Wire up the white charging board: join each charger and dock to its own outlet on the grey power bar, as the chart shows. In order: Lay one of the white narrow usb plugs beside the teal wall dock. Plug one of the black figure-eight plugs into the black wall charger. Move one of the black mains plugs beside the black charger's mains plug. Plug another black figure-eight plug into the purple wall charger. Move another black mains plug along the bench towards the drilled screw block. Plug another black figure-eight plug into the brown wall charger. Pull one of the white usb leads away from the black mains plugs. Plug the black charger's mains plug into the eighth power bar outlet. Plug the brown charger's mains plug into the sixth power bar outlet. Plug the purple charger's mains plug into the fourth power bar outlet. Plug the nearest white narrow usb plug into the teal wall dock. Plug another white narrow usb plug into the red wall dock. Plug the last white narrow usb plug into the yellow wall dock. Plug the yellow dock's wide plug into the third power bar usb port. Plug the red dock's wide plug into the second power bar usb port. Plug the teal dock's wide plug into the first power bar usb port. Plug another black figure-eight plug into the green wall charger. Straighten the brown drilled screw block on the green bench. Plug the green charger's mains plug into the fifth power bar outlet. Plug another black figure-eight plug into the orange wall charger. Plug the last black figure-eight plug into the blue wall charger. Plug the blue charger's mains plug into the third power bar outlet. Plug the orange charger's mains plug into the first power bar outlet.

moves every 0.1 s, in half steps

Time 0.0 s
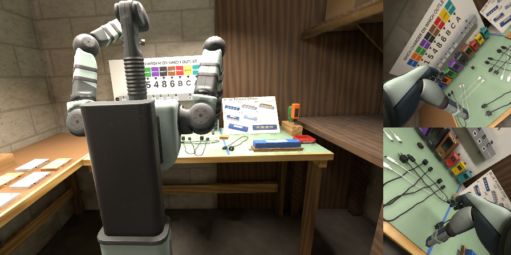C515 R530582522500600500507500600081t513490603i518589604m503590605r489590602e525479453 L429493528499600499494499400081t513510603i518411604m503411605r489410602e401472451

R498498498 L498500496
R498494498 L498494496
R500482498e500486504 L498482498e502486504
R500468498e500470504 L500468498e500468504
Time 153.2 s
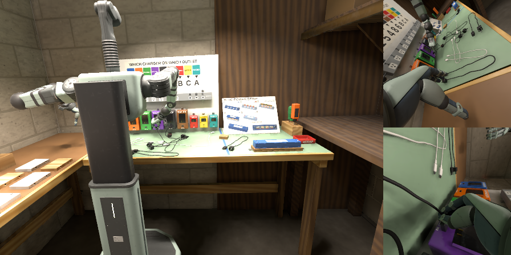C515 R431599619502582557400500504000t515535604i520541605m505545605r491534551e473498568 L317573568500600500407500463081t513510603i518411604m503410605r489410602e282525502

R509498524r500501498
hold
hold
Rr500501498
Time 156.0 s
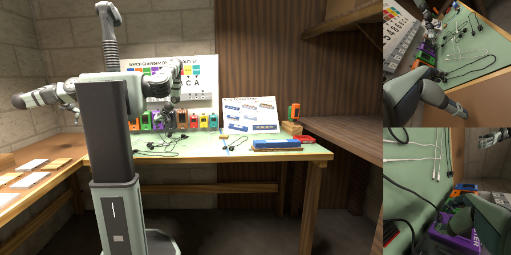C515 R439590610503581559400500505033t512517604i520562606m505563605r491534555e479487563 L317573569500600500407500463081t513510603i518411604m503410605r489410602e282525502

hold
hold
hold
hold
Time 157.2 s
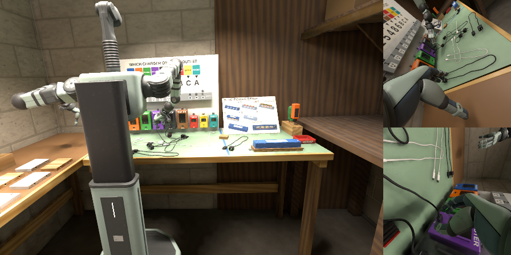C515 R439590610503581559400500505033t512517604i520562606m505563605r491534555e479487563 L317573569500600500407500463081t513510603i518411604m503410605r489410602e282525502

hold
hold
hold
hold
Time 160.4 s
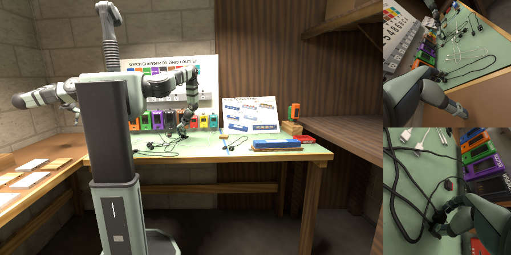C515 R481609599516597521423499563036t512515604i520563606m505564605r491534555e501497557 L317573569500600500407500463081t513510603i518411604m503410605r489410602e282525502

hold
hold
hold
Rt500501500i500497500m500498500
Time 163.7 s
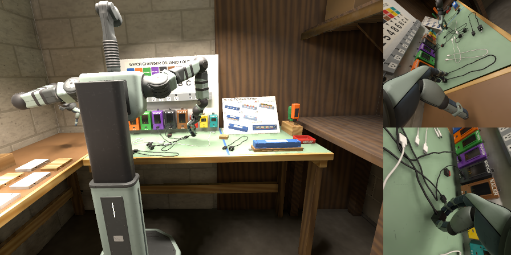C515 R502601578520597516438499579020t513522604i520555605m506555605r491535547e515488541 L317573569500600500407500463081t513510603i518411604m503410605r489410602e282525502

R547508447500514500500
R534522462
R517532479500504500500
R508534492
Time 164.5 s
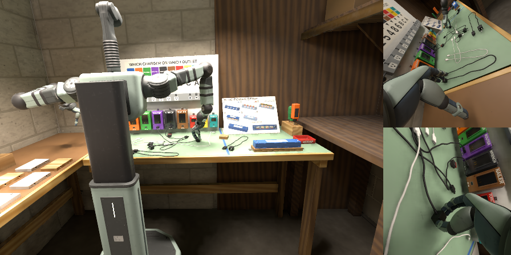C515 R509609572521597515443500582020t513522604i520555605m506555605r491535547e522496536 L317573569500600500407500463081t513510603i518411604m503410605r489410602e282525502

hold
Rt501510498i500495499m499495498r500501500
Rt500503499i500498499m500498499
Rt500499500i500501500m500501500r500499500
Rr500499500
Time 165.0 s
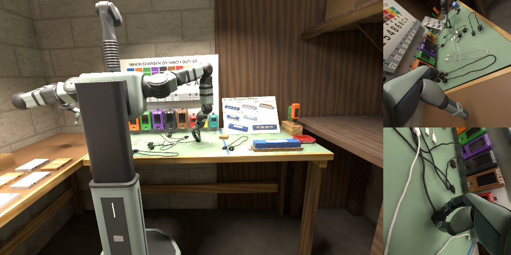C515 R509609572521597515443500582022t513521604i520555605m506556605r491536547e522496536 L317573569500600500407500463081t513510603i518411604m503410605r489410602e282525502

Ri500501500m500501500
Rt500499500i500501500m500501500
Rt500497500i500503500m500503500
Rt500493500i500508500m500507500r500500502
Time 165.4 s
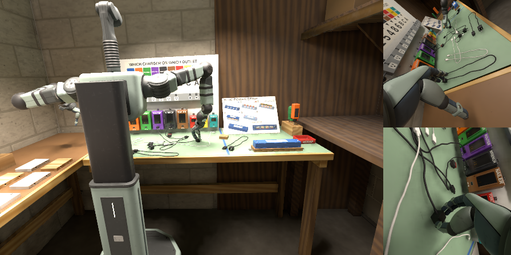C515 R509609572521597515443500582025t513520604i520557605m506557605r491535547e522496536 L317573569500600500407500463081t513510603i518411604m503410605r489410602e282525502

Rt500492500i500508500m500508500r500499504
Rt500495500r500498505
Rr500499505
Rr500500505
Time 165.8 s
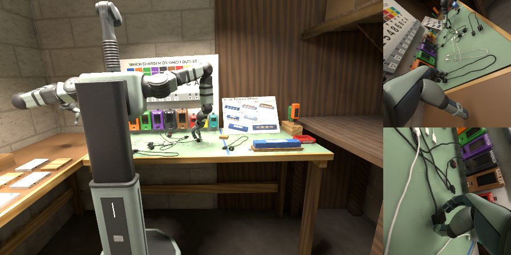C515 R509609572521597515443500582040t512513604i520566605m506565605r491533552e522496536 L317573569500600500407500463081t513510603i518411604m503410605r489410602e282525502

hold
hold
R500498498
R500488498
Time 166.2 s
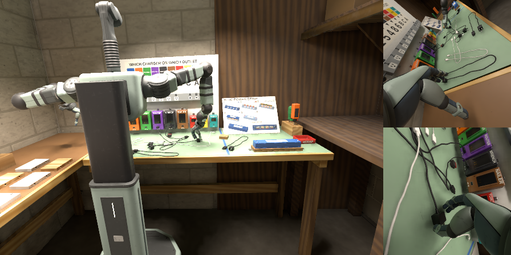C515 R509609572521597515443500582040t512513604i520566605m506566605r491534555e522496536 L317573569500600500407500463081t513510603i518411604m503410605r489410602e282525502

R500476498
R500460498
R502450498
R500452498
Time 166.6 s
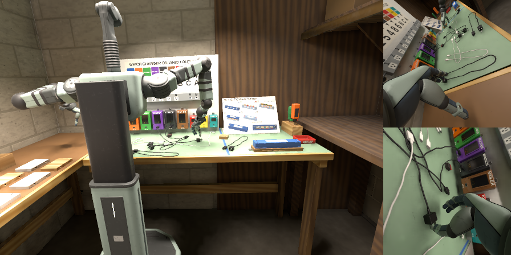C515 R509600572521597515443500582040t512513604i520566605m506566605r491534555e520489535 L317573569500600500407500463081t513510603i518411604m503410605r489410602e282525502

R500462498
R502478498
hold
R502498498
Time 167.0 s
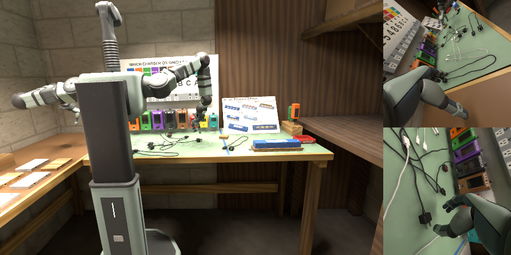C515 R509596572521597515443500582040t512513604i520566605m506566605r491534555e518483534 L317573569500600500407500463081t513510603i518411604m503410605r489410602e282525502

hold
R496500502502498500500t500502500i500498500m499498500
R479500525502486498500t500504500
R465500550502474496500t501516498i499492499m499492498r500500499
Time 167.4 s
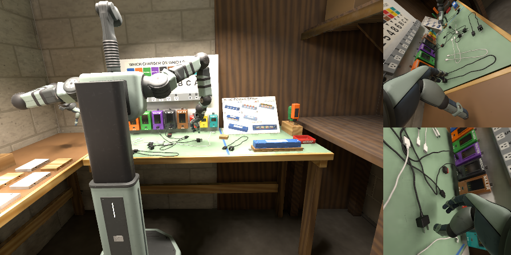C515 R506596575521596517438499578036t513515604i520564605m505564605r491534555e517484536 L318573569500600500407500463081t513510603i518411604m503410605r489410602e282525502

R453498564502466496500t500502500i500498500m500498500r501500500
R451498567502464496500t501508499i499494499m500495499r500500499
R449494557504464498500t500494501i500502500m500502501r500500501
R448496545504466498500
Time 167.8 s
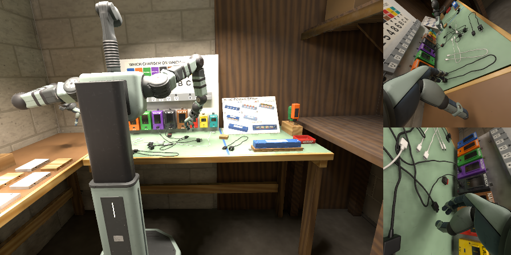C515 R496596589518595524420500560027t513520604i520560605m505560605r492534555e510485544 L317573569500600500407500463081t513510603i518411604m503410605r489410602e282525502

R465518528504476498500
R483540517502486500500
R496534506
hold
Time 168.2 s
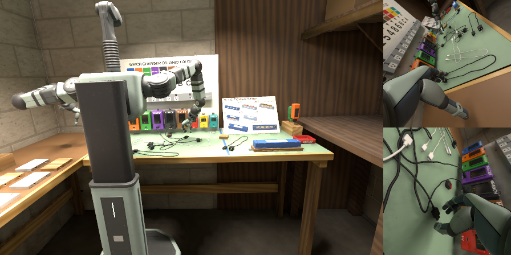C515 R492602592516595526415500553033t513517604i520562605m505562605r492534556e508491550 L317573569500600500407500463081t513510603i518411604m503410605r489410602e282525502

R502500498
hold
hold
hold
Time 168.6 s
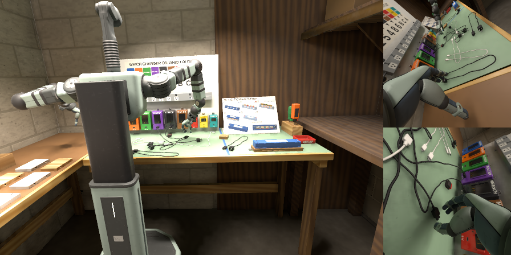C515 R492602592516595526415500553033t513517604i520562605m505562605r492534556e508491550 L317573569500600500407500463081t513510603i518411604m503410605r489410602e282525502

R493512512502502498500
R483524525502506498500
R477528529502506498500
R479528527502506500500
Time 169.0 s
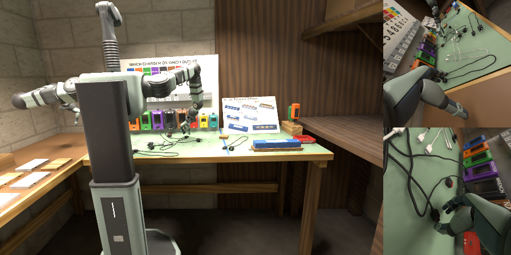C515 R489606597518595527417501555033t513517604i520562605m505562605r492534556e505495553 L317573569500600500407500463081t513510603i518411604m503410605r489410602e282525502

R489530515
R498532504
R500526498
R502518496
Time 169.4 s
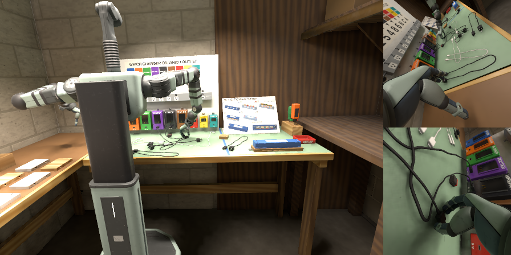C515 R488612599518595527418500557033t513517604i520562605m505562605r492534556e504501555 L317573569500600500407500463081t513510603i518411604m503410605r489410602e282525502

hold
R502502498500500498500
hold
hold
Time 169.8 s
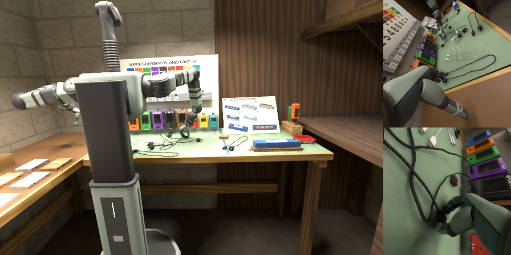C515 R487613599519594527417500556033t513517604i519562605m505562605r492534556e504502556 L317573569500600500407500463081t513510603i518411604m503410605r489410602e282525502

Rt500503500i501500501m500498500
Rt500506500i500497501m500495500
Ri500493501m500494500
Rt500505500i500495500m500495500
Rt500504500i500493500m500495500
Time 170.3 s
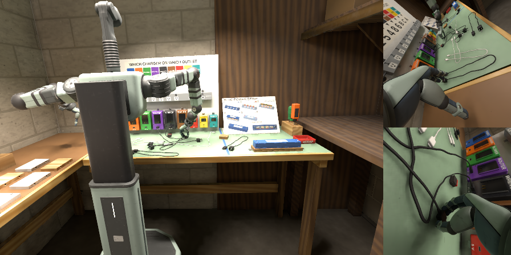C515 R487612599518594527417500556023t513522605i520559606m505556605r492534556e504501556 L317573569500600500407500463081t513510603i518411604m503410605r489410602e282525502

Rt500504500i500493499m500495500
Rt499500500i500496500m500499500
Rt501515495i499492497m500493496r500500499
Rt503530487i498487495m500486493r500500497
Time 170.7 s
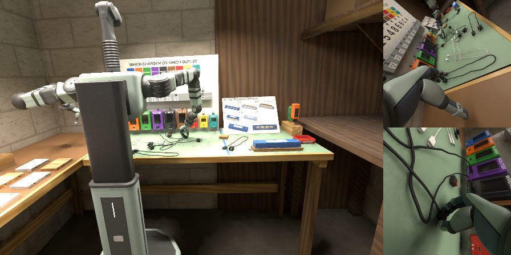C515 R487612599518594527417500556018t513524605i520554606m505554605r492534556e504501556 L317573569500600500407500463081t513510603i518411604m503410605r489410602e282525502

Rt504534483i498484493m500483491
R504498496i498484494
R502478494500498500500t504533482i498482493m498482491r500500498
R500454494500496500500t503530485i498485494m496483492r500500498
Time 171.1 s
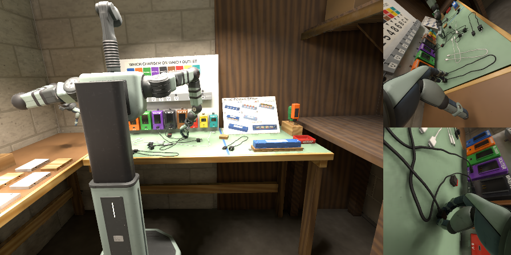C515 R488611599519594527417500556015t513526604i520553605m508554605r492534553e504500555 L317573569500600500407500463081t513510603i518411604m503410605r489410602e282525502

R496444498500484500500t502523490i499489496m497487494r500500498
R490450505500472500500t502519493i499490497m499489496r500500498e496464492
R489472513500464500500t501518493i499491497m501490496r500500498e494488500
R489494519500462500500t501518494i499491498r500500498
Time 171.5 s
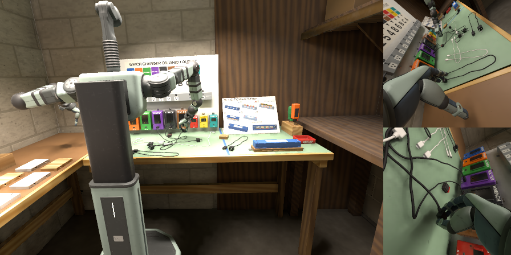C515 R486602600514594530409500541015t514526604i520554605m504554605r492534550e503493554 L317573569500600500407500463081t513510603i518411604m503410605r489410602e282525502

R489496519500460500500t501517495i499492498m500491497r500501498
R487486519500460500500t501517494m500491496r500501498
R483478527500464500500
R482478539500470500500
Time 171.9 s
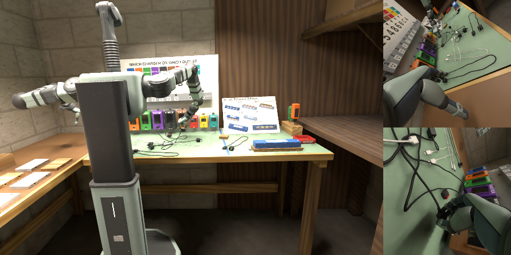C515 R483600604506594532402501518016t514525604i520554605m505554605r492535548e500495556 L317573569500600500407500463081t513510603i518411604m503410605r489410602e282525502

R489484551500480500500t500517494r500501499
R497492552
R502498534
hold
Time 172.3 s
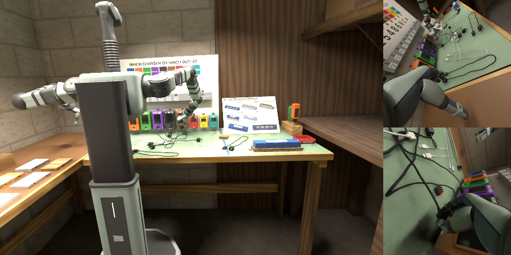C515 R481598615503595532400501506016t514525604i520554605m505553605r492536547e498499559 L317573569500600500407500463081t513510603i518411604m503410605r489410602e282525502

hold
hold
hold
R502500506504496500500
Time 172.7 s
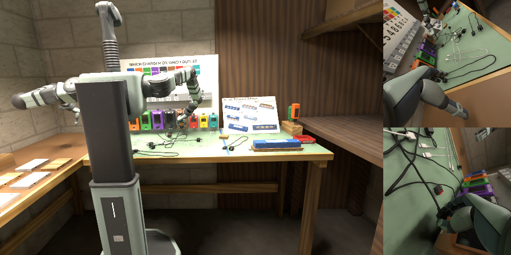C515 R481598615503594533400501506016t514525604i520554605m505554605r492536547e498499559 L317573569500600500407500463081t513510603i518411604m503410605r489410602e282525502

R503500516510494501500
R503502518512494501500
R503502516512494499500
R503500514
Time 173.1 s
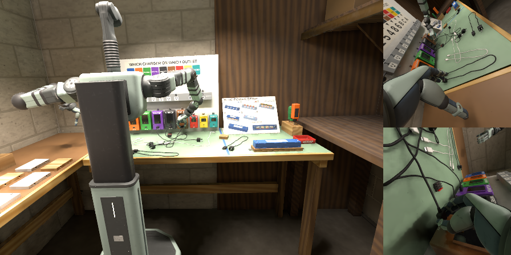C515 R481598619501592539400500502016t514525604i520554605m505554605r492536547e499502559 L317573569500600500407500463081t513510603i518411604m503410605r489410602e282525502

R501498512
R498500506
R496502502
hold
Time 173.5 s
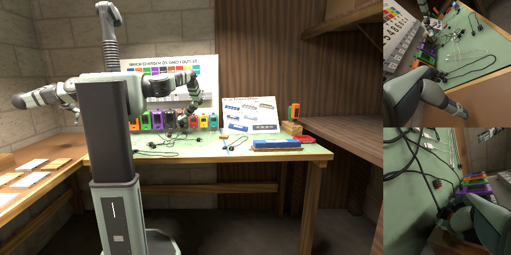C515 R481598621501591540400501501016t514525604i520554605m505553605r492536547e498503560 L317573569500600500407500463081t513510603i518411604m503410605r489410602e282525502

R498502500t499518494m500491497
R500498502t500521492i499490497m500490496
R504496506t499520493
R504496508500500496500t500523491i499489496m500489496
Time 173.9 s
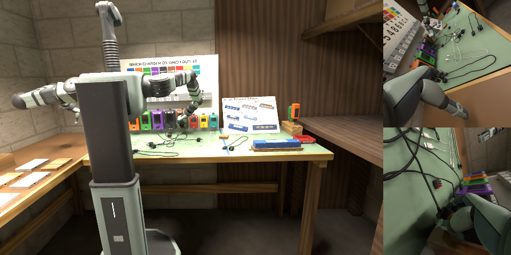C515 R481598621501592540400501501016t514525604i520554605m505553605r492536547e498504560 L317573569500600500407500463081t513510603i518411604m503410605r489410602e282525502

R503496510500500494500t500525490i499488496m499488495
R502498508502500500500t500526489
R502498508502500508500t500525490
R504500506502500508500t500524490i498489496
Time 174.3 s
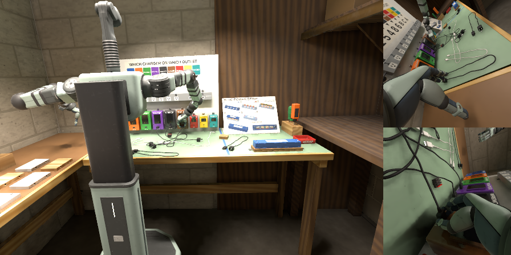C515 R481598622501592540400500501015t514526604i521554605m505553605r492536547e498505560 L317573569500600500407500463081t513510603i518411604m503410605r489410602e282525502

hold
hold
hold
hold
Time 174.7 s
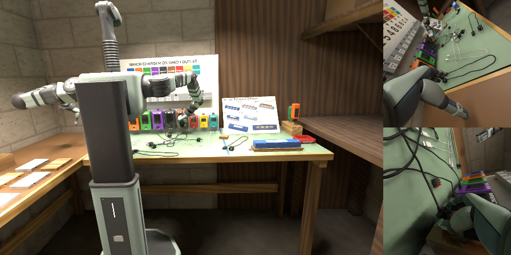C515 R481598622499591540400499501015t514526604i520554605m505553605r492536547e499506560 L317573569500600500407500463081t513510603i518411604m503410605r489410602e282525502

hold
Rt499512496i499494498m500494498
R500498502t500499500i500499500m500499500
Ri500501500m500501500
R502500498502500502500
R501504484512502501500t499500500i500501500m500501500
